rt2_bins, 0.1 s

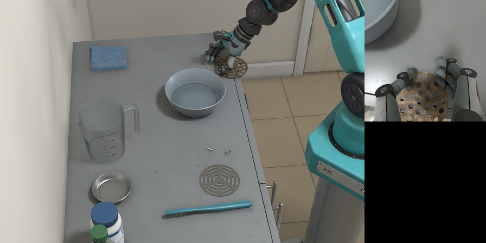R -9 -502 20, 41 -41 -82, -47 -86 19, 35, tips 0 -26 122, 19 24 123, 0 24 123, -19 25 123. Camera 1166 346 1248, -54 -45 -72, -64 77 -1

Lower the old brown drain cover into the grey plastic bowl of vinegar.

0 127 129 135 125 131 131 162 128 128 128 128 128 128 128 128 128 128 128 128
